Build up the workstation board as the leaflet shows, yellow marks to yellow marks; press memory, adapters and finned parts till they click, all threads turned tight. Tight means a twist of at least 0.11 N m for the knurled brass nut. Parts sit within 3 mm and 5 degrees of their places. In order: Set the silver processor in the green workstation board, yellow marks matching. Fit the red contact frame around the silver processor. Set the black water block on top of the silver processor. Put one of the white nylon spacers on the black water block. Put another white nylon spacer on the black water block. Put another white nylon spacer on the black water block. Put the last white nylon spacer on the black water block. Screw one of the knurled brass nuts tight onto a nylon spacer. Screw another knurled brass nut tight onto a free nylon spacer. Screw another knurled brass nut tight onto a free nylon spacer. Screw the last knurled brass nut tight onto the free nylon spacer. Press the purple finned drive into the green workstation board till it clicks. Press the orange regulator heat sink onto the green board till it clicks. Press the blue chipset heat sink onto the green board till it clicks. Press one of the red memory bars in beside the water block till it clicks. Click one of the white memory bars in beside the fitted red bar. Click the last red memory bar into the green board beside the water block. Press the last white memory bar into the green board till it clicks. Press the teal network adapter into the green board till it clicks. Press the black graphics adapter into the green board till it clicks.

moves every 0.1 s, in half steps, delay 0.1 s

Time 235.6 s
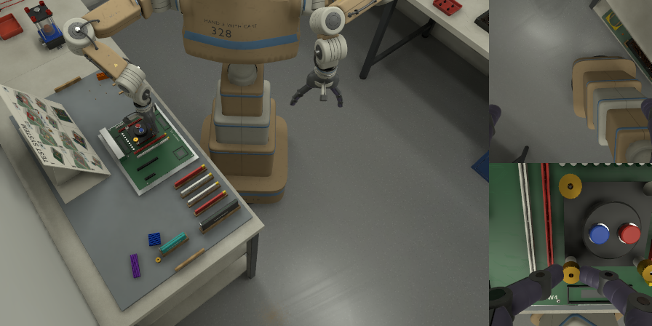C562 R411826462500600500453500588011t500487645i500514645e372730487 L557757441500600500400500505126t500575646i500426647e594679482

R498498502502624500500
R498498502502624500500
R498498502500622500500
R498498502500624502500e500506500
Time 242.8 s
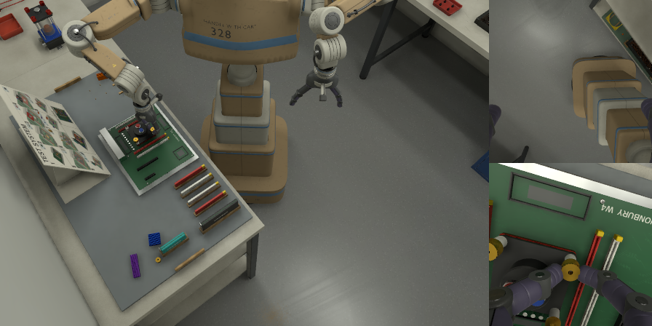C562 R410826462500600499569499428010t500486645i500513646e370734488 L556757441500600500400500505126t500575646i500426647e594679482

R507496505500624500500
R507494503500618500500t500517492i500476488
R507494503500578498500t500506498i500491497
R506496501500528498500t500499500i500501500
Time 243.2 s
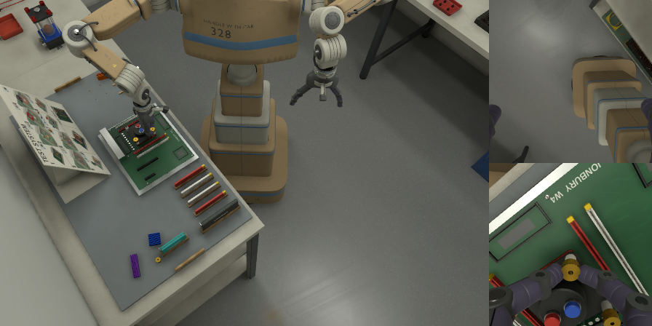C562 R410826462499600500489500401010t500486645i500513646e371735488 L556757441500600500400500505126t500575646i500426647e594679482

R506496501500460500500t500497500i500503500e503494495
R506496501500408500500t500497500
R504496501500380500500e505488493
R500496502498378500500
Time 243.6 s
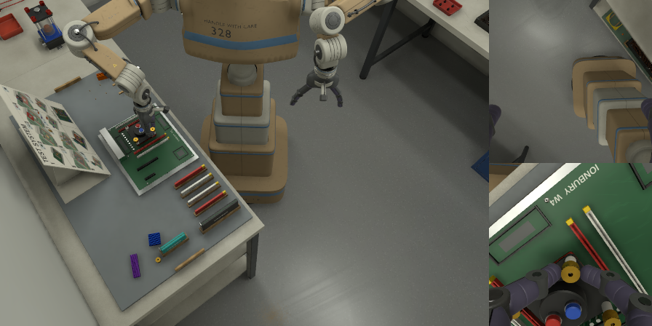C562 R411826462500600500508500400017t500483646i500516646e371734488 L557757441500600500400500505126t500575646i500426647e594679482

R500496502498374500500t500499500i500502500
R500498502500374500500
R500498502500376500500e507490493
R500496502500378500500t500499500
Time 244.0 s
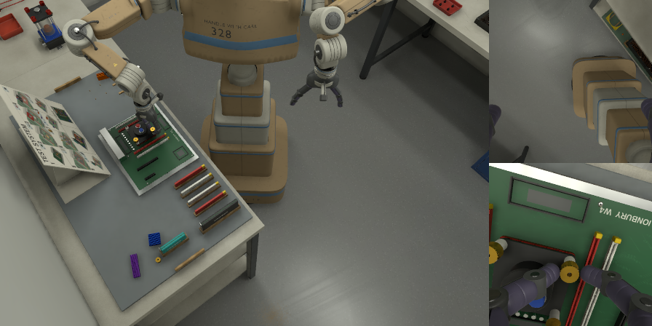C562 R411826462500600499583500444020t500482646i500517646e371733488 L557757441500600500400500505126t500575646i500426647e594679482

R502496502500376500500i500501500
R501498504500374500500
R501496504498374500500e507490493
R500496502498376500500
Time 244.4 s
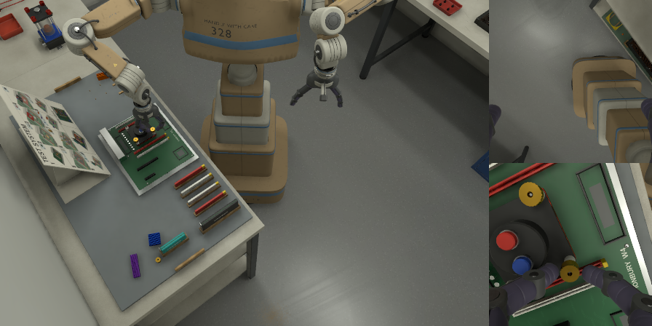C562 R411826462501600500596500529021t500481646i500519646e371731487 L557757441500600500400500505126t500575646i500426647e594679482

R502496500498376500500
R502498502500376500500
R502496502500378500500
R500496502498378500500e507488495
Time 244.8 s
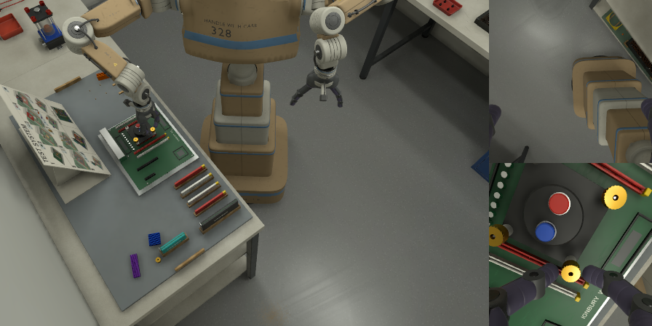C562 R411826462501600500536500593022t500481646i500519646e372729487 L557757441500600500400500505126t500575646i500426647e594678482

R500496502498376500500
R501496504498376500500
R501498504500378500500
R500498502500376500500e509492492
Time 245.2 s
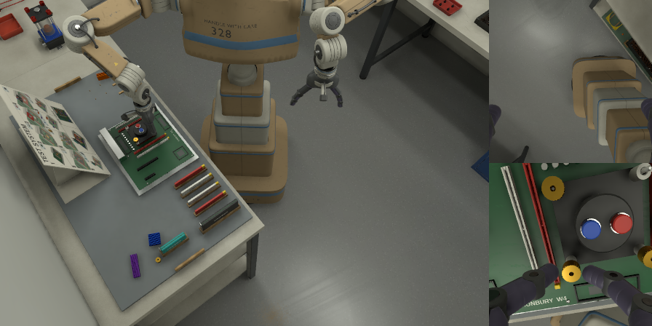C562 R411826462500600500450501587022t500481646i500519646e372727486 L557757441500600500400500505126t500575646i500426647e594679482

R502496500498374500500
R500496502498376500500
R501498504500376500500e498508500
R500498502500378500500t500505500i500496500
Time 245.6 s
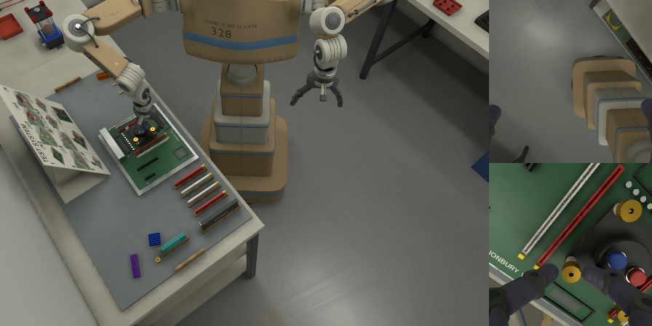C562 R411826462500600500401500515022t500481646i500519646e373726486 L557757441500600500400500505126t500575646i500426647e594679482

R502498502500376500500
R500496502498384500500t500505500i500496500e505488495
R500496502500428500500t500499500i500496500
R500496502500470500500t500508497i500489496
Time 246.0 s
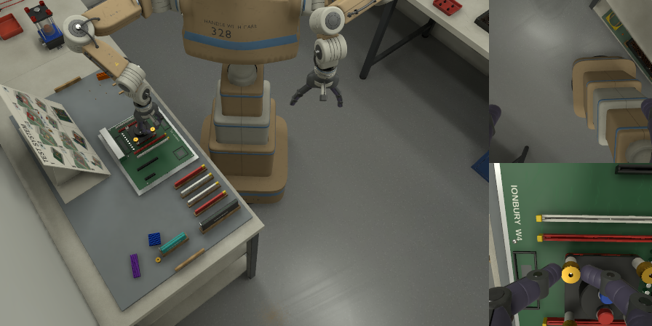C562 R411826462500600500424500434016t500484646i500516647e373726485 L557757441500600500400500505126t500575646i500426647e594679482

Rt500517492i500477489
Rt500524488i500469482
hold
Rt500523489i500469483
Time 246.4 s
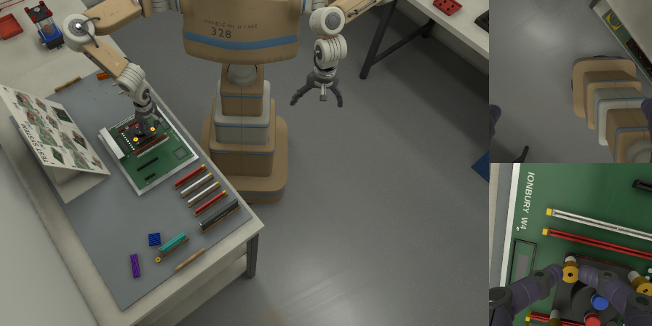C562 R411826462500600500434500425011t500486645i500513646e373725485 L557757441500600500400500505126t500575646i500426647e594679482

hold
Rt500522489
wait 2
R498496502500550500500
R498496502500598500500
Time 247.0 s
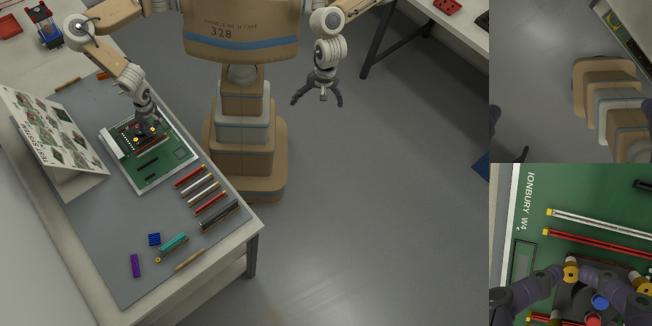C562 R411826462500600500434500425011t500487645i500513646e373725485 L557757441500600500400500505126t500575646i500426647e594679482

R498496502500622500500
R498496502500622500500
R498496502500624500500e500504500 Le497500496
R498496502500624502500
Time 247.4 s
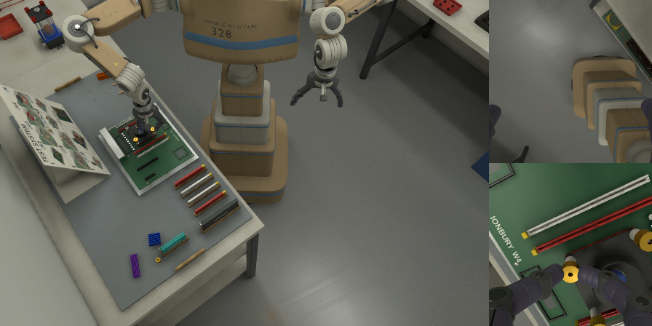C562 R411826462501600500400501494011t500486645i500513646e372728486 L557757441500600500400500505126t500575646i500426647e594679482

R500496502500622502500
R500496502500622500500
R498496502500624500500
R500496502500622500500e502504498
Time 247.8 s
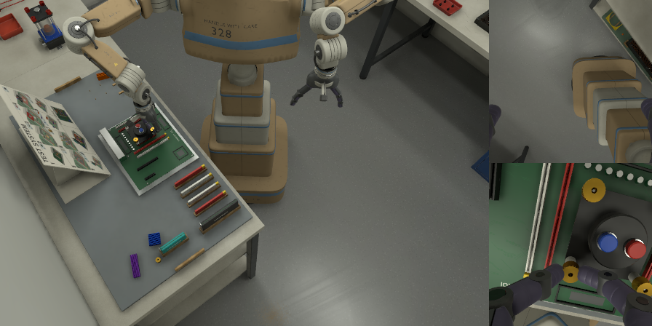C562 R411826462500600500433500574011t500486645i500513646e372729487 L557757441500600500400500505126t500575646i500426647e594679482

R500494502500622502500
R500494502500624502500
R500496502500622500500
R500496502500622500500e502502498
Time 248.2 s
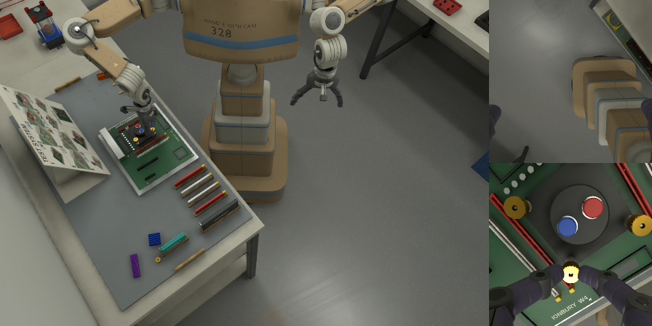C562 R411826462499600500515500599011t500487645i500514646e371731487 L557757441500600500400500505126t500575646i500426647e594679482

R500496502500626500500
R500494502500626500500
R500496502500624500500
R500496502500624500500
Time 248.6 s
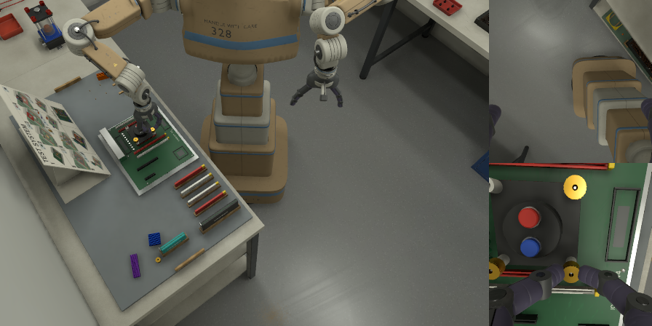C562 R410826462500600500586500551011t500487645i500514646e371732487 L557757441500600500400500505126t500575646i500426647e594679482

R500494502500626500500e500502500
R500494502500622500500
R500496502500622500500
R500496502500624500500
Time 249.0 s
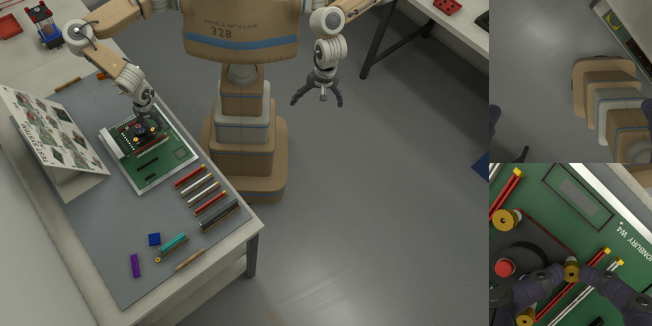C562 R411826462500600500594500465011t500487645i500514646e371733488 L557757441500600500400500505126t500575646i500426647e594679482

R500494502500622500500e507492493
R500494500500624500500
R500496500500624500500e503492495
R500496500500616500500t500516492i500475487
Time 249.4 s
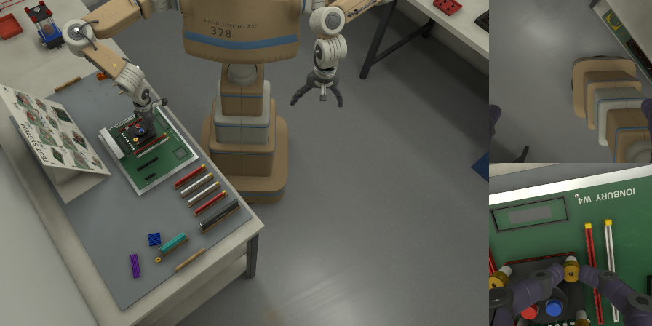C562 R411826462500600500532500405011t500487645i500514646e371733488 L557757441500600500400500505126t500575646i500426647e594679482

R500494500500574500500t500506498i500491497
R498494502500524500500t500499500i500501500
R500496502500458500500t500497500i500504500
R500496502500406500500i500504500
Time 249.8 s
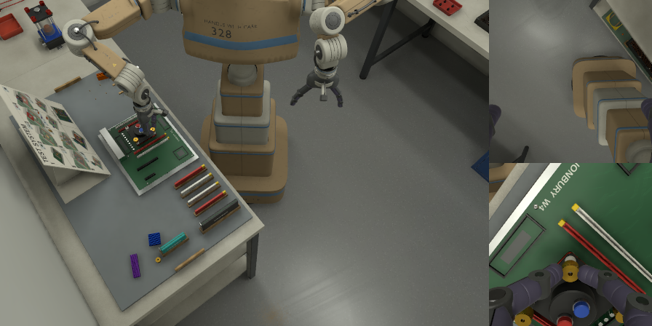C562 R411826462501600500477500403013t500485646i500514646e370733488 L557757441500600500400500505126t500575646i500426647e594679482

R500496502500380500500
R500498502498374500500e507492493
R502498502498374500500t500499500
R503498504500376500500t500498500
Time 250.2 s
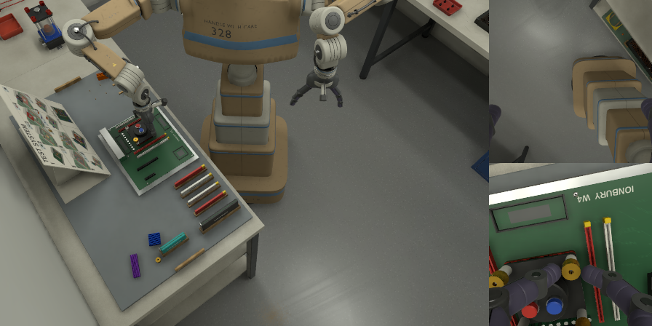C562 R410826462500600500551500414019t500483646i500518646e371732488 L557757441500600500400500505126t500575646i500426647e594679482

R501498504500376500500
R500496502500376500500i500501500e507492493
R500496502500378500500
R502498502498374500500
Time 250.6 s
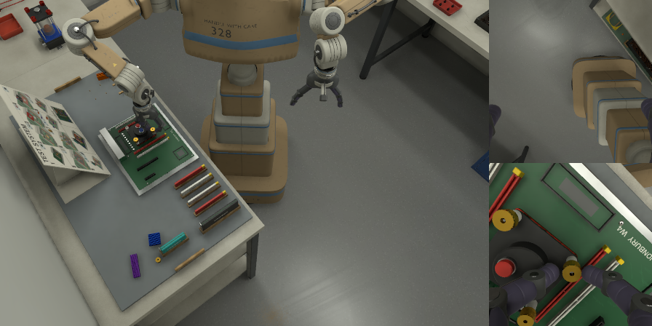C562 R410826462500600500599500485021t500481646i500518646e371731487 L557757441500600500400500505126t500575646i500426647e594679482

R503498504498376500500e506490491
R500496502500376500500
R500496502500378500500
R500498502500376500500
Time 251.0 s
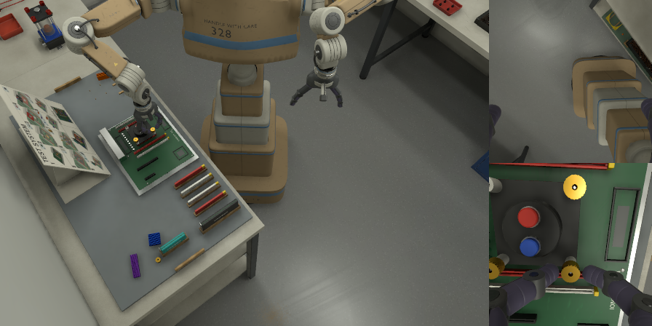C562 R411826462500600500573500569022t500481646i500519646e372729487 L557757441500600500400500505126t500575646i500426647e594679482

R502498502498376500500
R502498502498376500500e507486493
R500496502500374500500
R500496502500376500500
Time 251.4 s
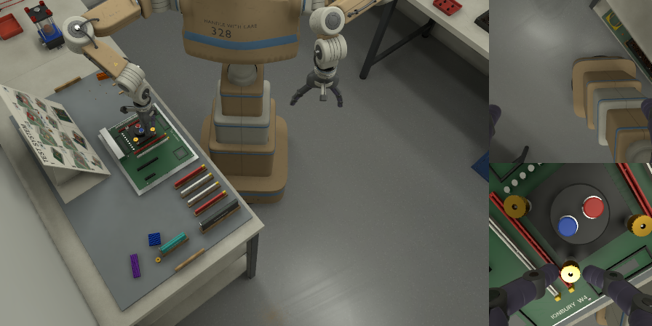C562 R411826462500600500492500600022t500481646i500519646e372728486 L557757441500600500400500505126t500575646i500426647e594679482

R500498502500376500500
R500498502500376500500
R500496502500376500500e502502498
R502496502498374500500
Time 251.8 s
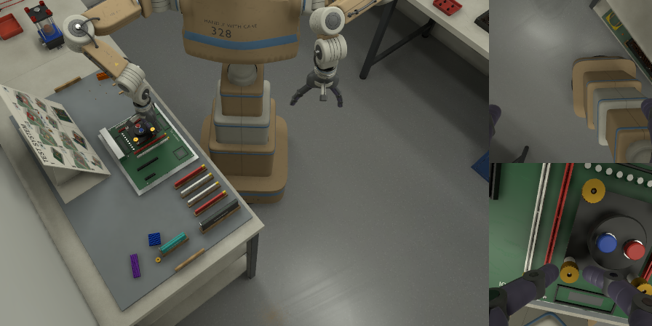C562 R410826462500600500417500556022t500481646i500519646e373726486 L557757441500600500400500505126t500575646i500426647e594679482

R503498504498376500500
R500498502500376500500t500504500i500495500
R500496502500376500500
R500496502500382500500t500504500
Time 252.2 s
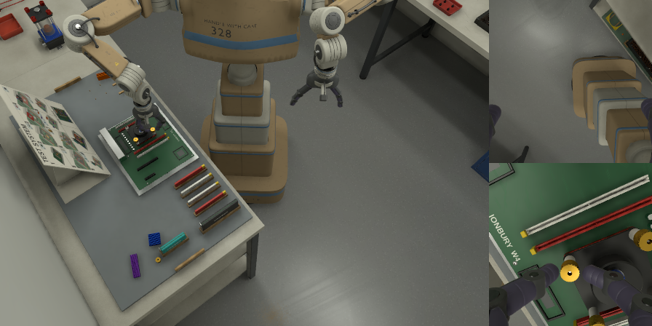C562 R410826462500600500404500471021t500482646i500518646e373726485 L557757441500600500400500505126t500575646i500426647e594679482

R500498502500426500500t500501500i500499500
R500498502500472500500t500506497i500491496
Rt500515493i500478489
Rt500523489i500468482
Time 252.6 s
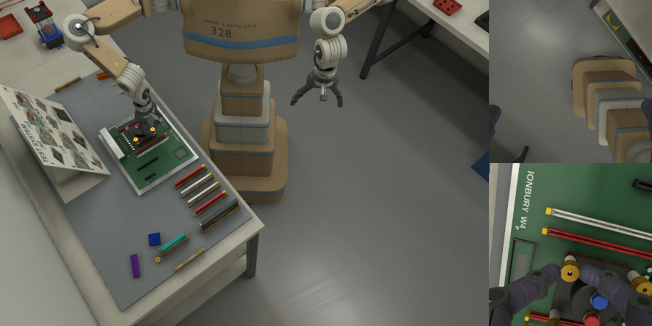C562 R411826462500600500435500424015t500484646i500515646e373725485 L557757441500600500400500505126t500575646i500426647e594679482

R500496502500510500500
R500496502500550500500t500522489e504498497
R500496502500594500500
R502496502500618500500
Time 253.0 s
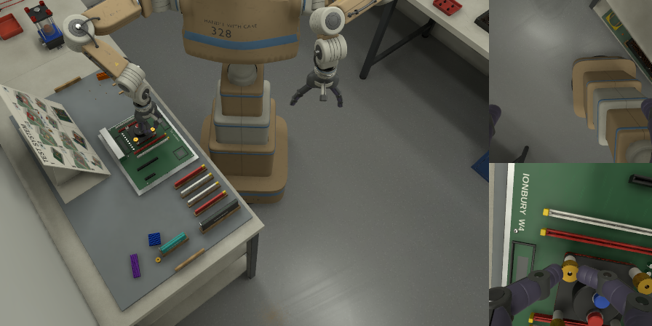C562 R411826462500600500425500434011t500486645i500513645e373725485 L557757441500600500400500505126t500575646i500426647e594679482

R502496502500624500500
R502496502500622502500
R502496502500624502500e502502498
R502496502498622500500
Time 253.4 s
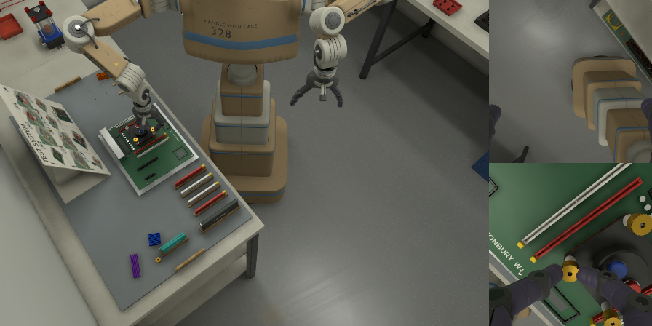C562 R411826462500600500401500515011t500486645i500513645e372728486 L557757441500600500400500505126t500575646i500426647e594679482

R500496502498624500500
R500496502500624500500
R500496502500624500500
R500496502500622500500e503502495
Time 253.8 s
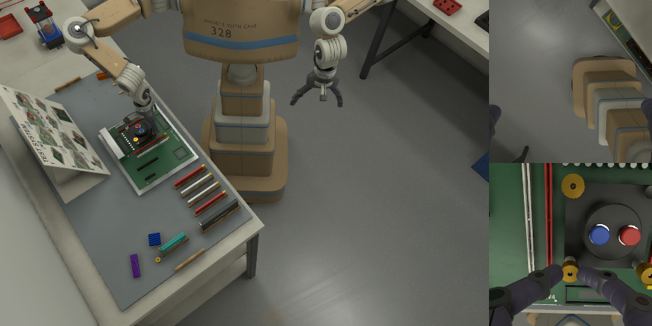C562 R411826462500600500450500587011t500486645i500513645e372729487 L557757441500600500400500505126t500575646i500426647e594679482

R500496502500624500500
R500496502500624500500
R500496502500624500500
R500496502502626500500
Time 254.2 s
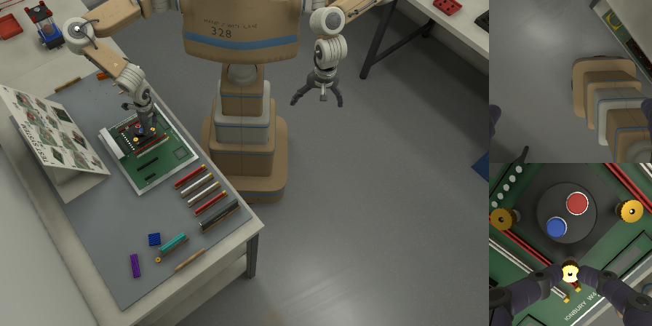C562 R411826462500600500535500594011t500486645i500513645e371730487 L557757441500600500400500505126t500575646i500426647e594679482

R500496502502624500500e502502498
R500496502500626500500
R500494502500622502500
R500496502500624500500
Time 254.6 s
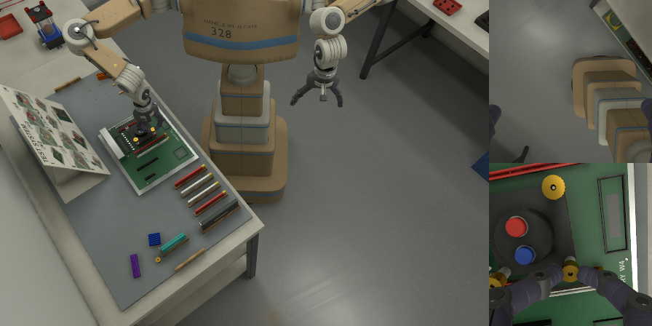C562 R411826462500600500595500531011t500486645i500513645e371732487 L557757441500600500400500505126t500575646i500426647e594679482

R500496502500622500500
R501496504500622500500e500502500
R501496504500624500500
R501494504500624500500
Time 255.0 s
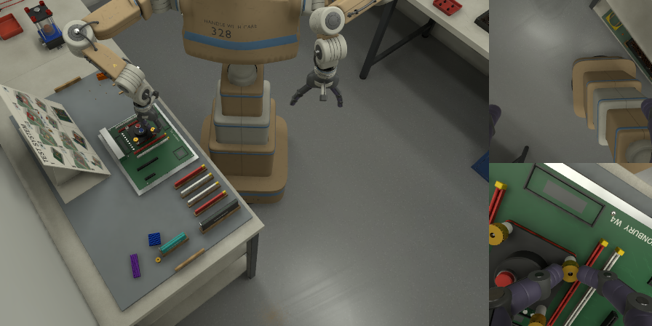C562 R411826462500600500584500446011t500486645i500513645e371734488 L557757441500600500400500505126t500575646i500426647e594679482

R500496502500624500500
R502496502500624500500
R503494504500616500500t500516493i500476489e500502500
R502496502500576500500t500506498i500492497
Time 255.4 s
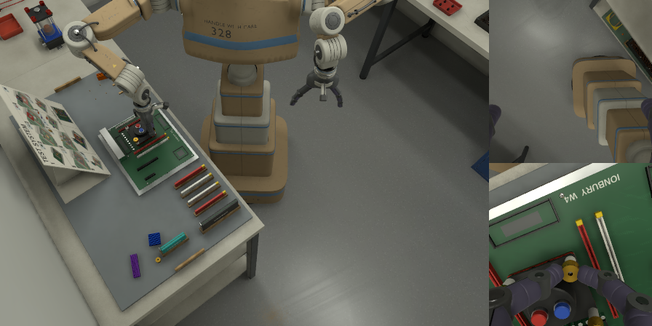C562 R411826462500600500510500401011t500486645i500513645e370735489 L557757441500600500400500505126t500575646i500426647e594679482

R502496502500526500500t500499500i500501500
R502496502500458500500t500497500i500503500
R502496502500406500500e506484491
R500496502500382500500
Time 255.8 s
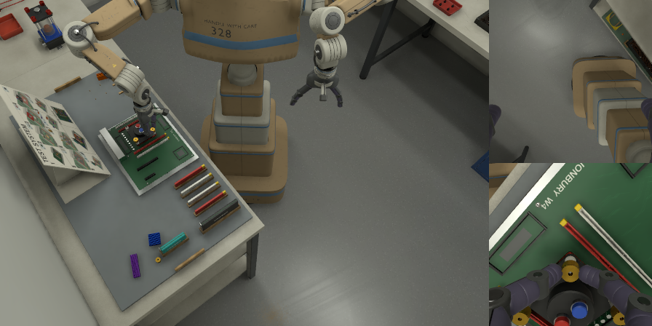C562 R411826462500600500489500401015t500484646i500515646e370735489 L557757441500600500400500505126t500575646i500426647e594679482

R500496502500378500500e505482493
R500498502500374500500i500501500
R501498504500374500500t500499500
R501498504500376500500i500501500e502492498
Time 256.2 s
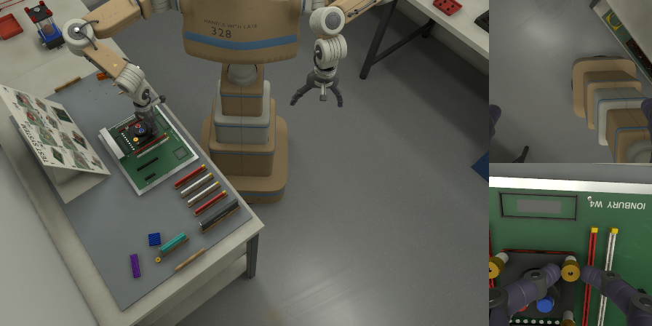C562 R411826462500600500569500428018t500483645i500517646e371732487 L557757441500600500400500505126t500575646i500426647e594679482

R502496502500378500500i500501500
R502496502500378500500
R500498502500376500500t500499501e505490495 Le495498497
R500498502500378500500i500501501
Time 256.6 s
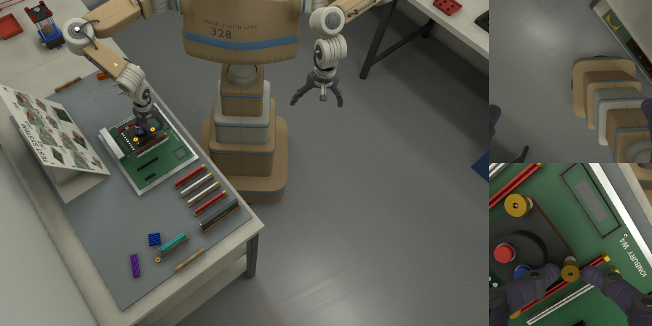C562 R411826462500600500600500509020t500482645i500518646e371731487 L557757441500600500400500505126t500575646i500426647e594679483

R502496500498378500500
R500498502500376500500
R500498502500378500500
R500498502500378500500
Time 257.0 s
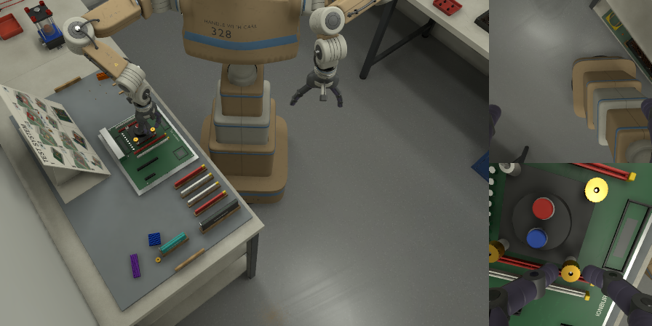C562 R411826462500600500555500583022t500481646i500519647e372729486 L557757441500600500400500505126t500575646i500426647e593679483

R503496504500376500500
R503496504500374500500
R500498502500378498500e505486495
R500498502500376498500
